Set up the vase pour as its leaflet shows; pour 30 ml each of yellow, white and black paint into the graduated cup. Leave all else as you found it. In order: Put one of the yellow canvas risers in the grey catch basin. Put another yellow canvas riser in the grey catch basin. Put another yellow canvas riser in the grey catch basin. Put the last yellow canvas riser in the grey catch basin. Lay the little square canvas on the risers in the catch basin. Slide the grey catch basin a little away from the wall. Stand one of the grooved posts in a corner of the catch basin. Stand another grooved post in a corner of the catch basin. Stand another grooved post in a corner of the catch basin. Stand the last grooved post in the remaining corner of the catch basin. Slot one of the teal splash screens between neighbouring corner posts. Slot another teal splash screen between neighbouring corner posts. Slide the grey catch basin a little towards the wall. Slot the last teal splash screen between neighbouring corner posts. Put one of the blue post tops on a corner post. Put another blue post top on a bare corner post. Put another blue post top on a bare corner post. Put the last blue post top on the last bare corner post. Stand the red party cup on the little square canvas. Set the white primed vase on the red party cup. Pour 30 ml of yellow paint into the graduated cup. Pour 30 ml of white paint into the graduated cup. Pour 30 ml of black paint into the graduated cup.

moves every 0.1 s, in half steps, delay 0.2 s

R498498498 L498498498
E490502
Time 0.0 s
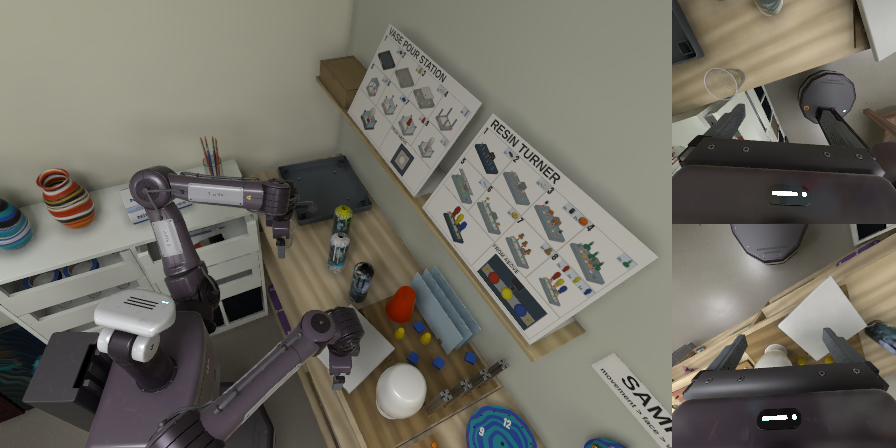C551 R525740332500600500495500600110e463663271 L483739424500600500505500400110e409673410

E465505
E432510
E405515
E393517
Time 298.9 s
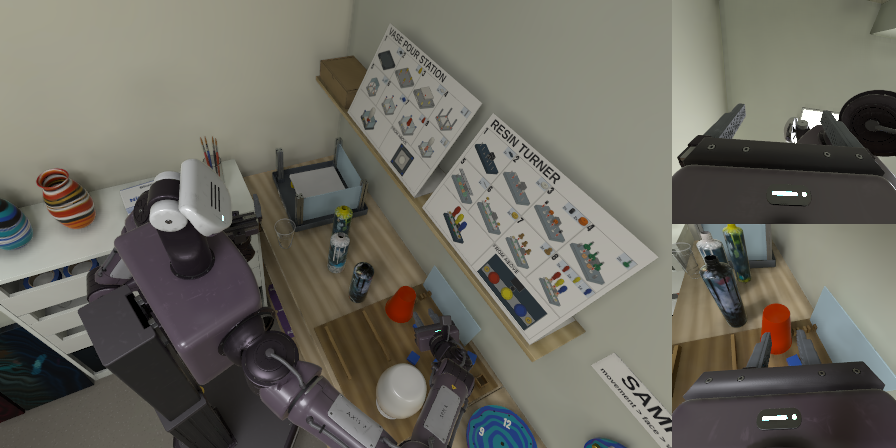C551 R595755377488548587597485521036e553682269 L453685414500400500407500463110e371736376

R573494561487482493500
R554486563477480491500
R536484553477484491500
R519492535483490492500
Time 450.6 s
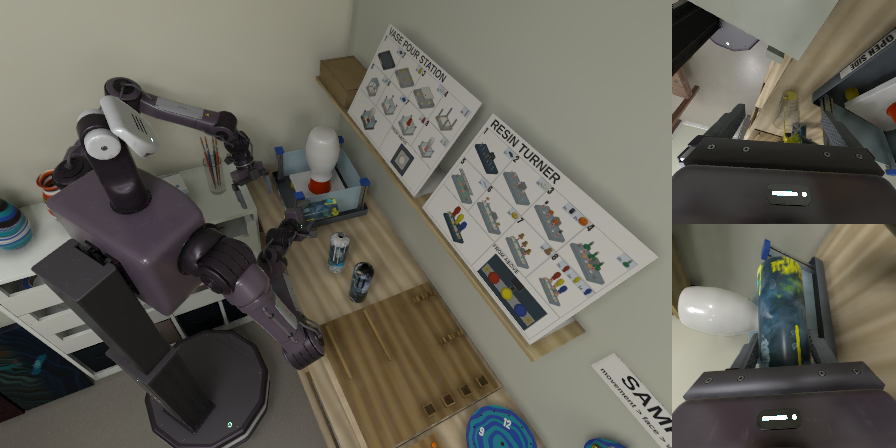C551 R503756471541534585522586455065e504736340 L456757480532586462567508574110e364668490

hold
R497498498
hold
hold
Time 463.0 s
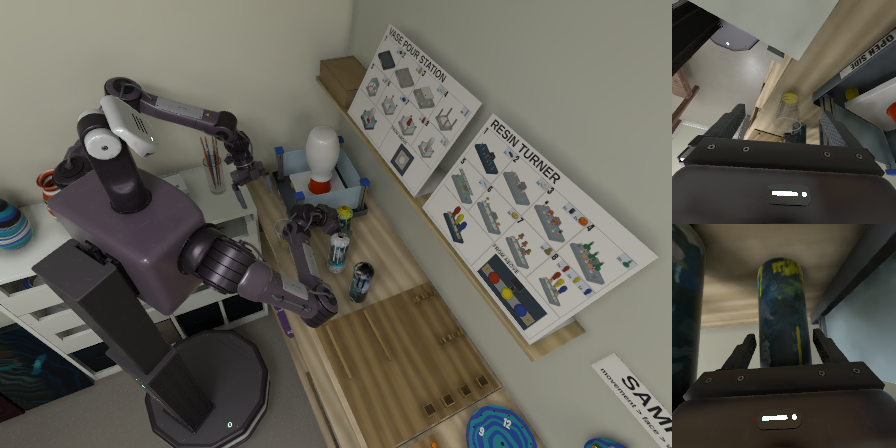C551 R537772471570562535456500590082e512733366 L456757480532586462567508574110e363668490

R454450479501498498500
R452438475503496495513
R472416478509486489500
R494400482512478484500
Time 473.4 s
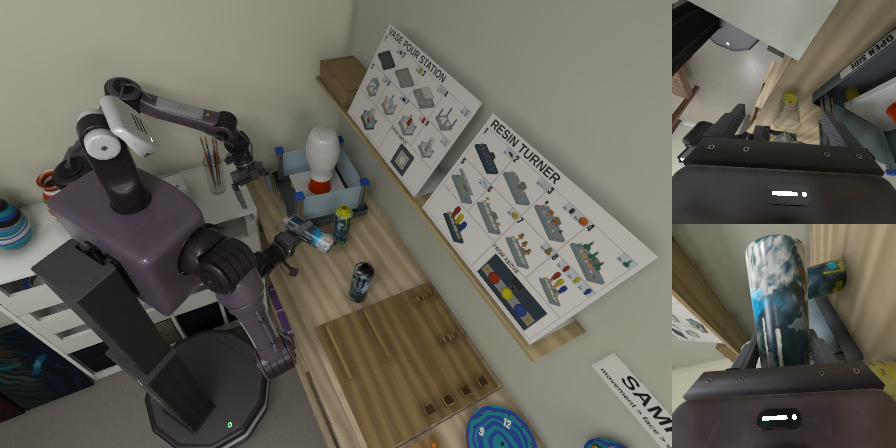C551 R503760454566504575485599508064e486745336 L456757480532586462567508574110e364668490

hold
hold
hold
hold
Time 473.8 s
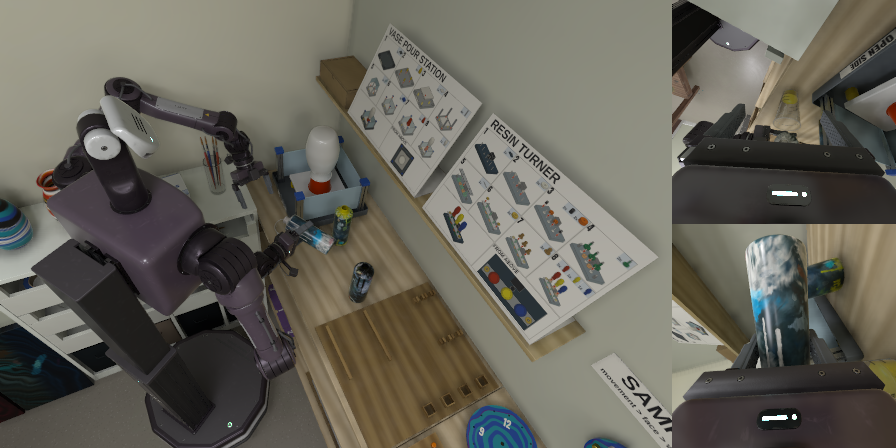C551 R503760454566504575484598508064e486745336 L456757480532586462567508574110e364668490

hold
R498490499495500492500
R498484499493500484500
R498482499493500481500
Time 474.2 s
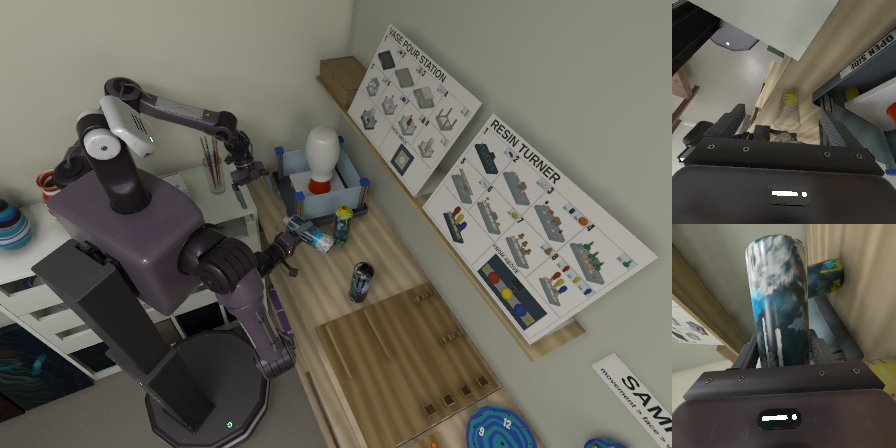C551 R503760454566504575484598508064e486745336 L456757480532586462567508574110e364668490

R498484499492500483500
R498488499
hold
hold
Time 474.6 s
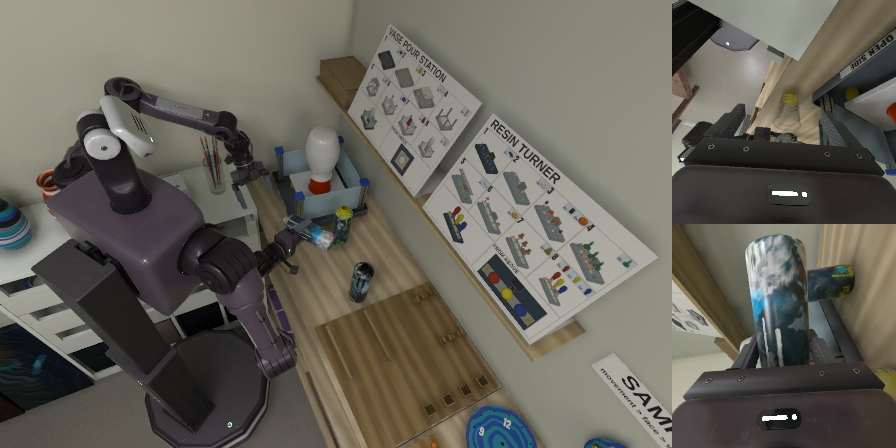C551 R503757454566501575495600502064e487745336 L456757480532586462567508574110e364668490

hold
hold
hold
hold
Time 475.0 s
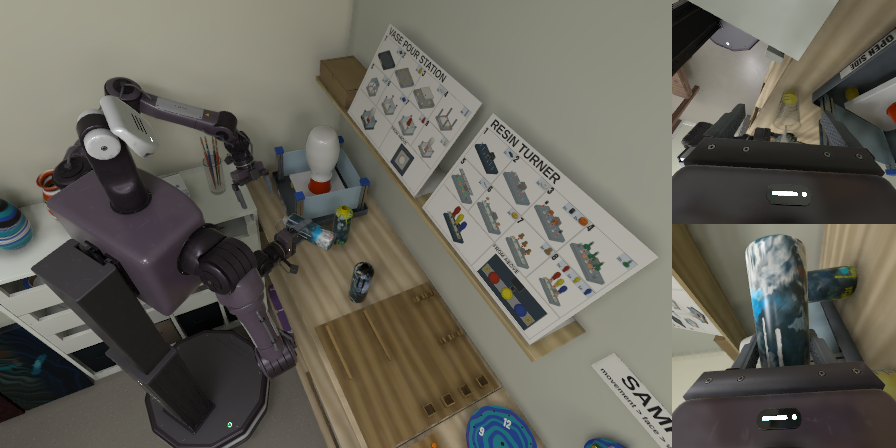C551 R503757454566501575496600502064e487745336 L456757480532586462567508574110e364668490

hold
hold
R498496496499500497500
hold
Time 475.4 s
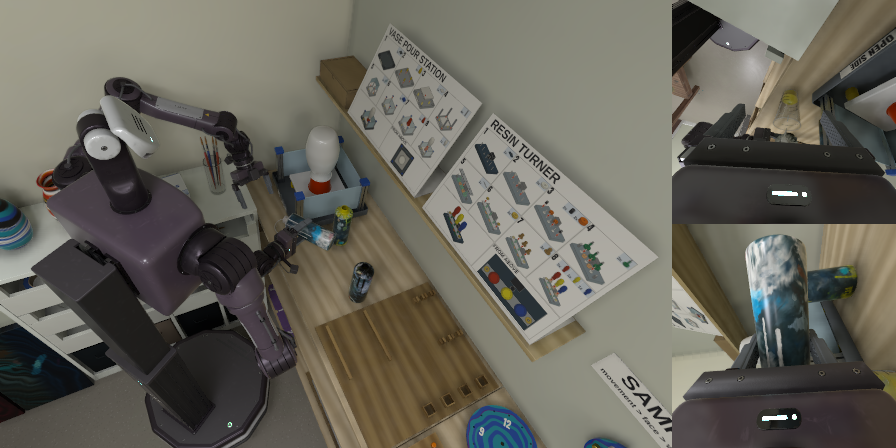C551 R503757454566501575496600502064e487745336 L456757480532586462567508574110e364668490

R498496499499500497500
hold
hold
hold
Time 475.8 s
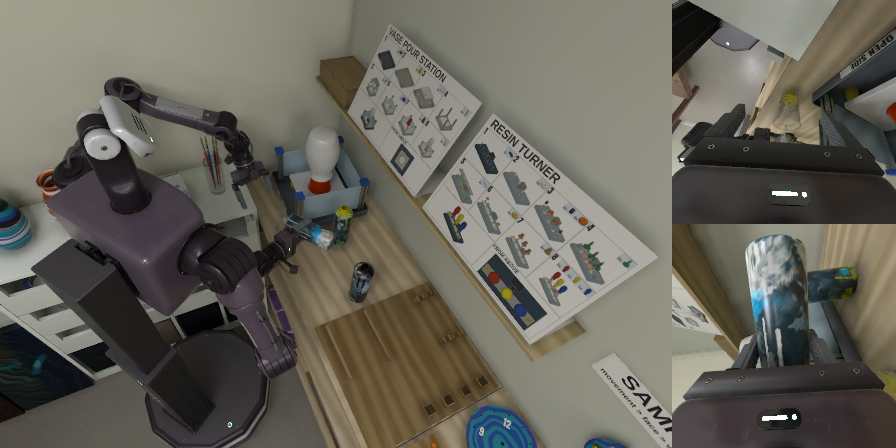C551 R503757454566501575497600501064e487745336 L456757480532586462567508574110e364668490

hold
hold
hold
hold
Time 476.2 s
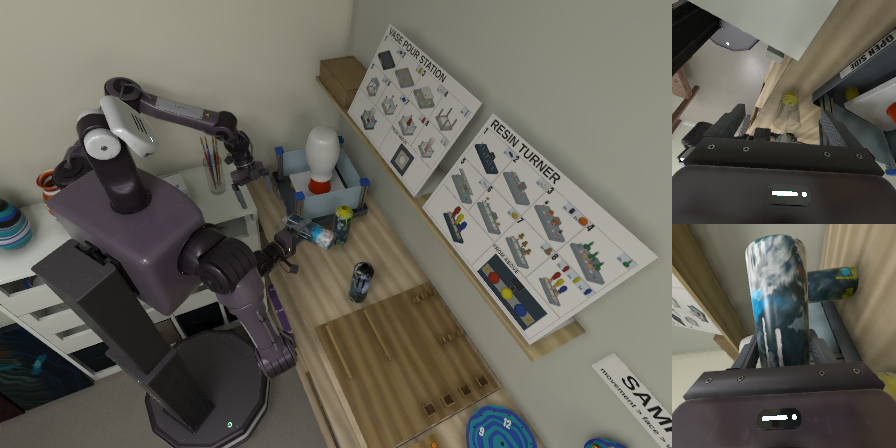C551 R503757454566501575498600501064e487745336 L456757480532586462567508574110e364668490

hold
hold
hold
hold
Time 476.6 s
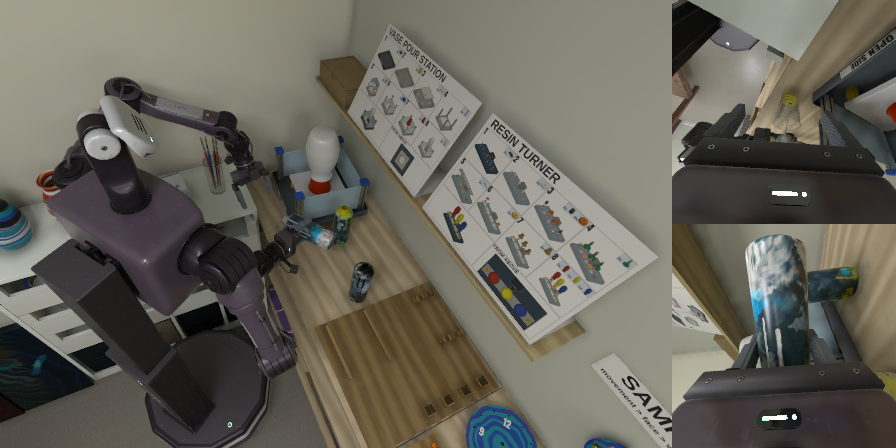C551 R503757454566501575498600501064e487745336 L456757480532586462567508574110e364668490

hold
R498496499499500497500
hold
hold
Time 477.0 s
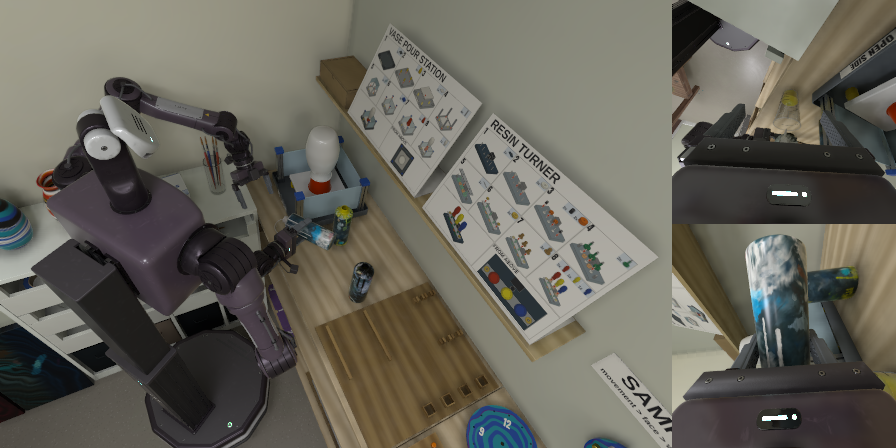C551 R503757454566501575498600501064e487745336 L456757480532586462567508574110e364668490

R498496496
hold
hold
hold
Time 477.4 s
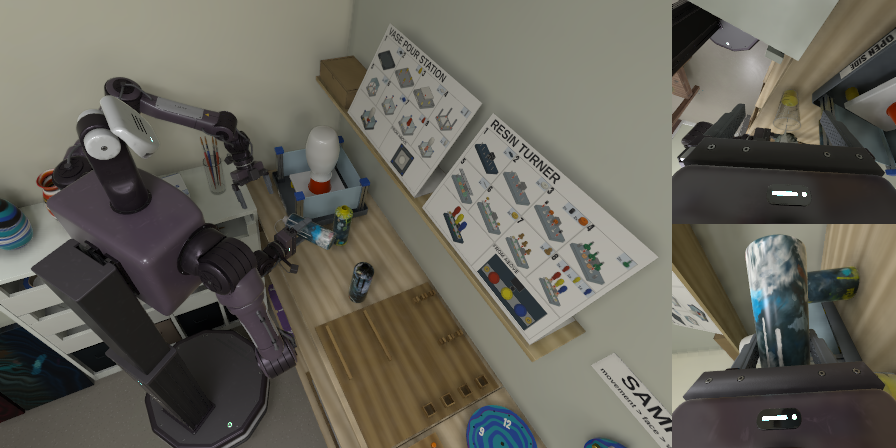C551 R503756454566500575498600501064e487745336 L456757480532586462567508574110e364668490

hold
hold
hold
hold
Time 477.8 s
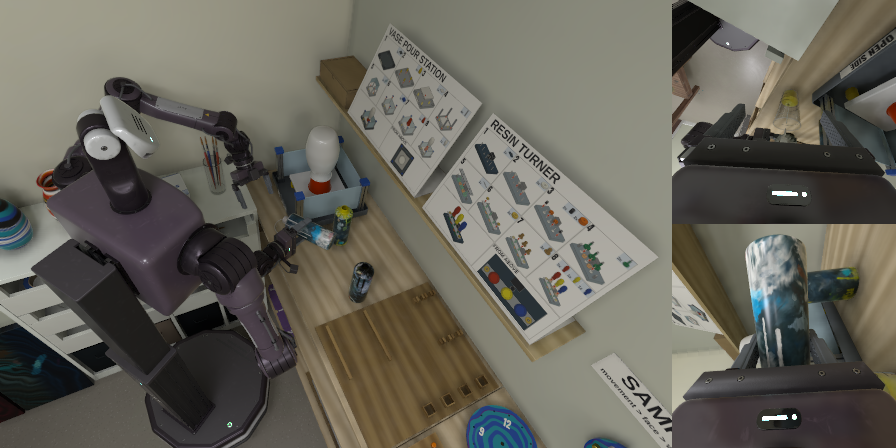C551 R503756454566500575498600501064e487745336 L456757480532586462567508574110e364668490

R498498499502500501500
R498504499503500507500
R499510497506500513500
R499510497509500515500
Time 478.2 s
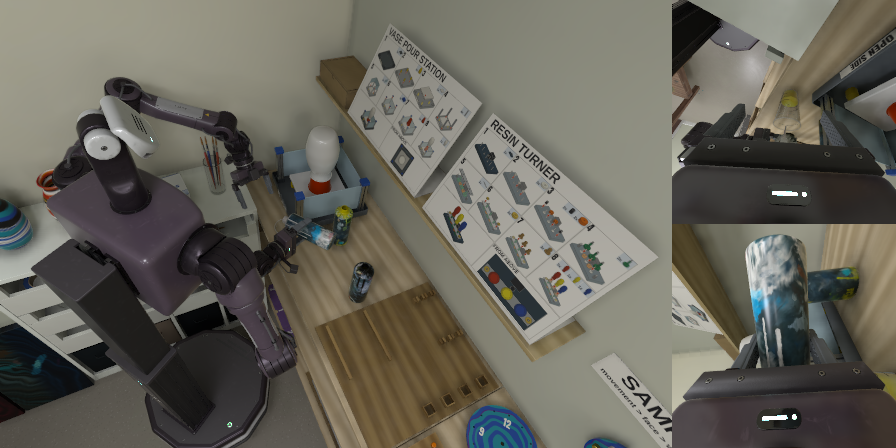C551 R503756454566500575498600501064e487745336 L456757480532586462567508574110e364668490

R498510499508500514500
R498504499505500508500
hold
R499498497
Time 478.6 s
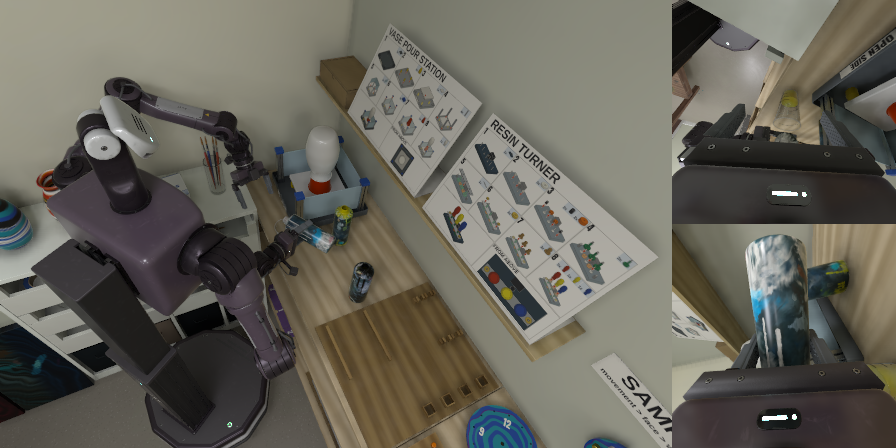C551 R503759454566504575487599507064e486745336 L456757480532586462567508574110e364668490

hold
hold
hold
hold
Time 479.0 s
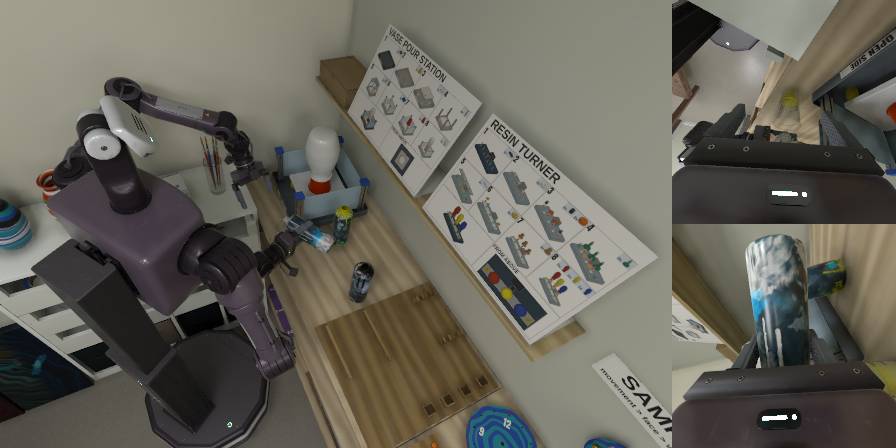C551 R503760454566504575486599508064e486745336 L456757480532586462567508574110e364668490

hold
hold
hold
hold
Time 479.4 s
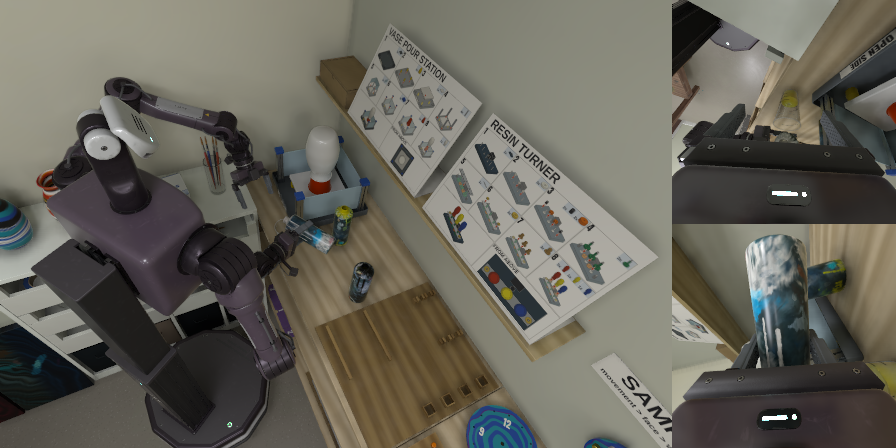C551 R503760454566504575486599507064e486745336 L456757480532586462567508574110e364668490

hold
hold
hold
hold
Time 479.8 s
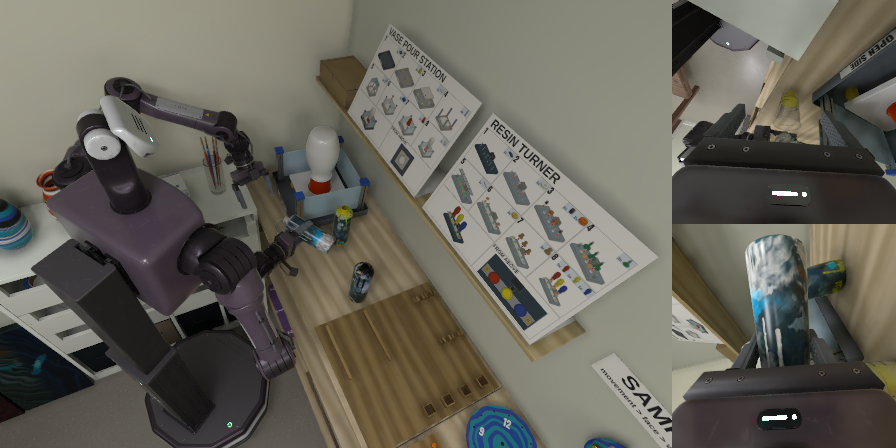C551 R503760454566504575486599507064e486745336 L456757480532586462567508574110e364668490

R498496499502500504500
R498496499507500511500
R499494497511500521500
R499490497514500527500
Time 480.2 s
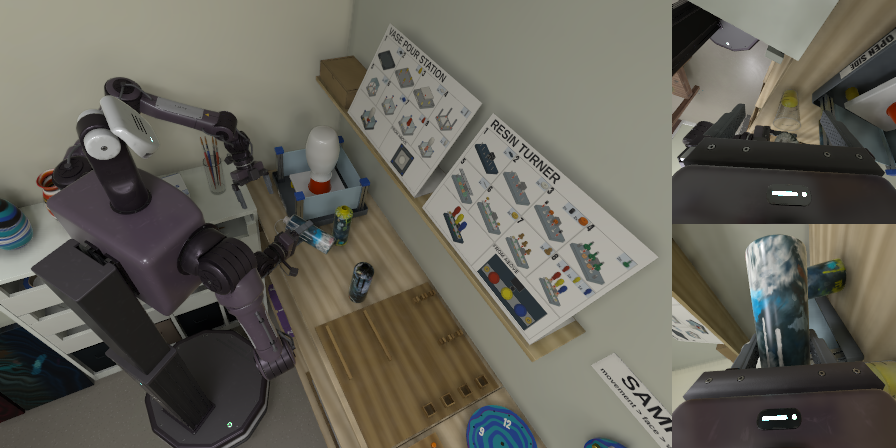C551 R503760454566504575484598508064e486745336 L456757480532586462567508574110e364668490

R502484497518500535500e511492493
R506480494523500543500
R521486489524502545500
R537496483525504544500
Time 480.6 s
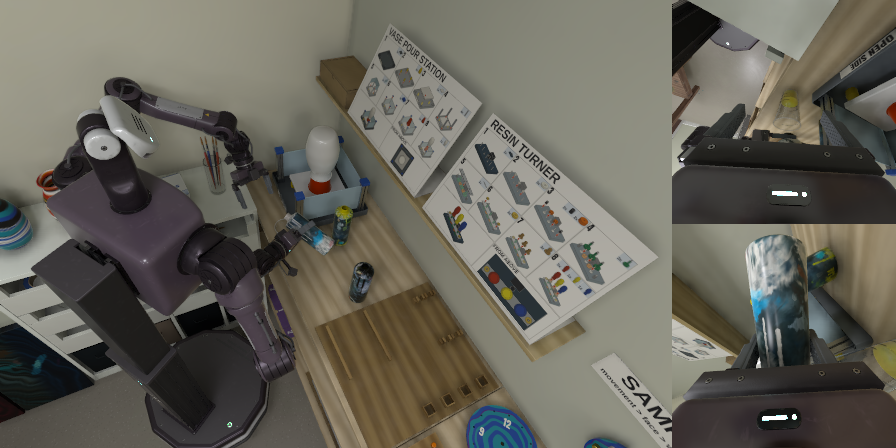C551 R504758454565510576464591519064e487744334 L456757480532586462567508574110e364668490

R546504479525506544500
R551506478526506545500
R551506478526506545500
R551506478526506545500
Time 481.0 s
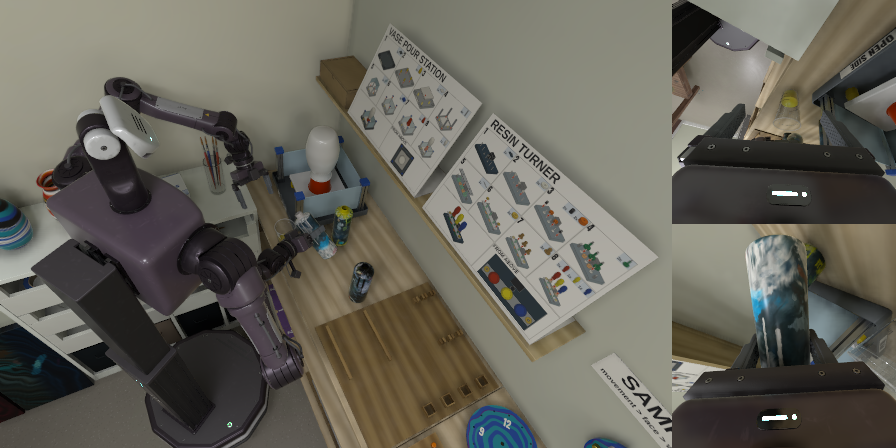C551 R511757451561519577435568535064e492738328 L456757480532586462567508574110e364668490

R551506478526506545500
R550506477525506544500e543446477
R543506480523506538500e534454483
R537506483520506532500
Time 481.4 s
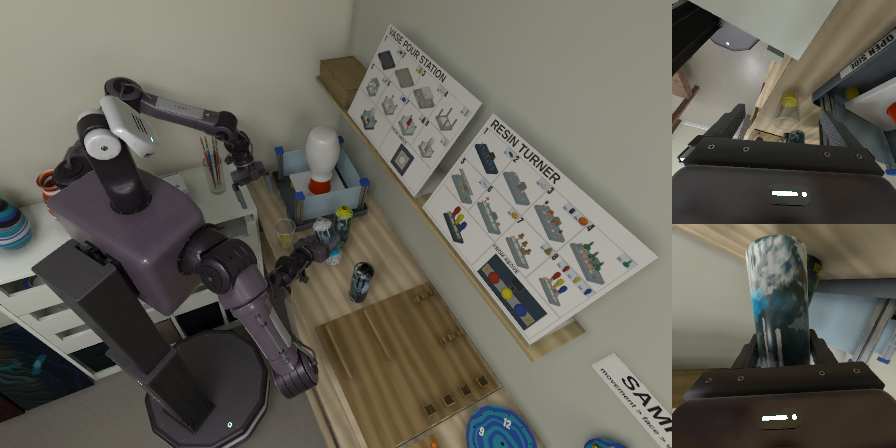C551 R523760447557524579419533549064e501727320 L456757480532586462567508574110e364668490

R524516489516504524500
R514526492509504515500
R505526496506502506500
R499524497
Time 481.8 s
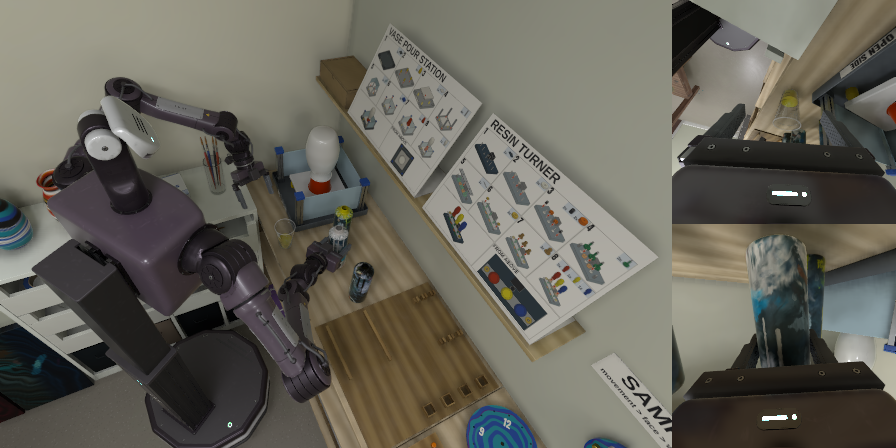C551 R532763444553526580416504554064e506719317 L456757480532586462567508574110e364668490

R497514498500500500500
hold
hold
hold
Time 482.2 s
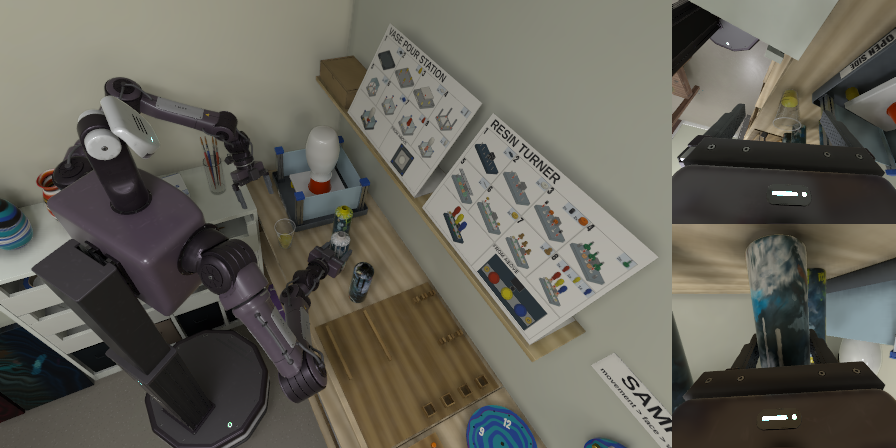C551 R533768443553526581417500555064e504722317 L456757480532586462567508574110e364668490

hold
hold
R497498498
R497502498
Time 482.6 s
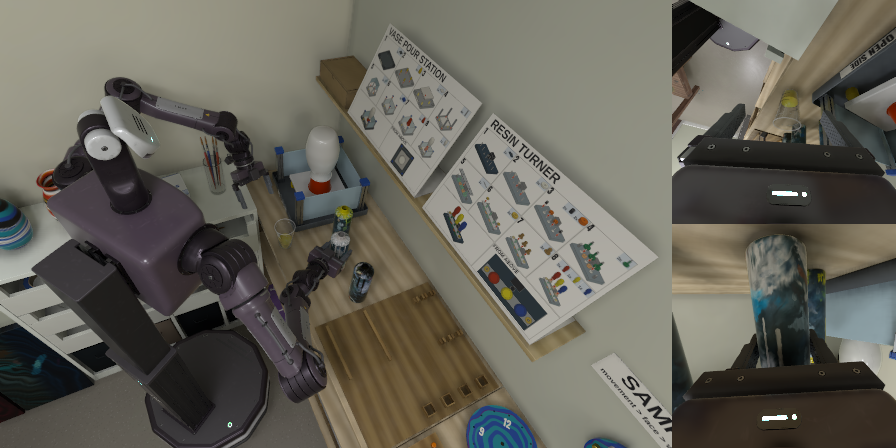C551 R533768443553526581417500555064e504722317 L456757480532586462567508574110e364668490

R496506500
R497506501
hold
hold
